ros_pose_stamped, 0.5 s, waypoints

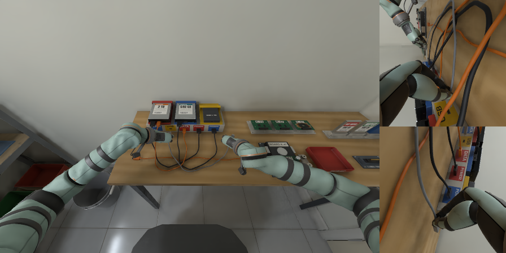R 509 -195 853, 61 -41 -68, 59 81 3, 0, tips 12 31 106, 14 43 105, 6 37 58. L 519 100 861, 64 -6 -77, 6 100 -2, 0, tips 13 -32 106, 15 -44 106, 5 -37 57. Base. Head 0 40. Camera 154 0 1348, 67 0 -74, 0 -100 0
right_pose: {position: {x: 0.5093, y: -0.1947, z: 0.8530}, orientation: {x: 0.289, y: 0.870, z: -0.107, w: 0.383}}
right_gripper: {position: 0.0000}
right_thumb: {thumb_x: 0.0121, thumb_y: 0.0311, thumb_z: 0.1055}
right_index: {index_x: 0.0139, index_y: 0.0432, index_z: 0.1054}
right_middle: {middle_x: 0.0056, middle_y: 0.0368, middle_z: 0.0578}
left_pose: {position: {x: 0.5189, y: 0.1001, z: 0.8614}, orientation: {x: 0.026, y: 0.939, z: -0.020, w: 0.342}}
left_gripper: {position: 0.0000}
left_thumb: {thumb_x: 0.0130, thumb_y: -0.0324, thumb_z: 0.1060}
left_index: {index_x: 0.0147, index_y: -0.0441, index_z: 0.1058}
left_middle: {middle_x: 0.0053, middle_y: -0.0370, middle_z: 0.0570}
base: {forward: 0.0000, left: 0.0000, turn_left: 0.000}
head: {pan: -0.001, tilt: 0.691}

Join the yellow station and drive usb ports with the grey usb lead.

right_pose: {position: {x: 0.5098, y: -0.1593, z: 0.9063}, orientation: {x: 0.182, y: 0.901, z: -0.068, w: 0.388}}
right_thumb: {thumb_x: 0.0129, thumb_y: 0.0387, thumb_z: 0.1035}
right_index: {index_x: 0.0145, index_y: 0.0368, index_z: 0.1041}
right_middle: {middle_x: 0.0056, middle_y: 0.0368, middle_z: 0.0580}
left_pose: {position: {x: 0.5189, y: 0.1002, z: 0.8614}, orientation: {x: 0.026, y: 0.939, z: -0.020, w: 0.342}}
left_thumb: {thumb_x: 0.0132, thumb_y: -0.0432, thumb_z: 0.1029}
left_index: {index_x: 0.0156, index_y: -0.0347, index_z: 0.1029}
left_middle: {middle_x: 0.0053, middle_y: -0.0370, middle_z: 0.0565}
